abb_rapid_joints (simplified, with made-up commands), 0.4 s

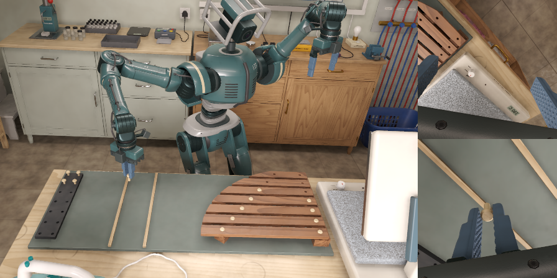R joints 53 123 -71 110 104 -71 53, 206 -579 120, 0 0 -100, 91 42 0, 15. L joints 152 19 -122 75 -35 102 -135, 414 117 451, 1 0 -100, 0 100 0, 110. Torso joints 408. Base. Camera 1175 -984 952, -66 52 -55, 59 81 5
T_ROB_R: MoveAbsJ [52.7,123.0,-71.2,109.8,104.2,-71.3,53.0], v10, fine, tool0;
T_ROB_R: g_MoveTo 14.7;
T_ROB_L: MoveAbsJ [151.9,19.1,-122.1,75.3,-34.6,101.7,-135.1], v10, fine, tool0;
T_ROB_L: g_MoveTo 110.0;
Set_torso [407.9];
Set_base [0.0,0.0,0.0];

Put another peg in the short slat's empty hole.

T_ROB_R: MoveAbsJ [51.0,113.1,-61.4,119.3,99.1,-76.3,58.2], v300, fine, tool0;
T_ROB_R: g_MoveTo 0.0;
T_ROB_L: MoveAbsJ [151.9,19.1,-122.1,75.4,-34.6,101.6,-135.1], v10, fine, tool0;
Set_base [0.2,0.1,0.0];
